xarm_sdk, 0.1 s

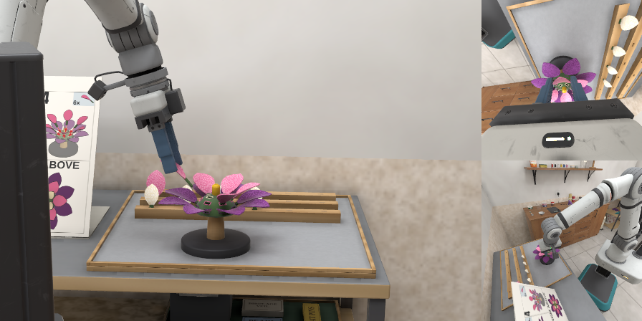R 478 -339 154, -12 -26 -96, 90 -44 1, 35. Camera -757 -1 464, 91 -34 -23, -34 -94 1
arm.set_servo_cartesian([478.2, -339.3, 153.7, 179.6, 16.3, 63.7])
arm.set_gripper_position(271)

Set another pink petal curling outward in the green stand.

arm.set_servo_cartesian([474.2, -342.7, 141.4, 179.7, 17.7, 66.6])
arm.set_gripper_position(241)
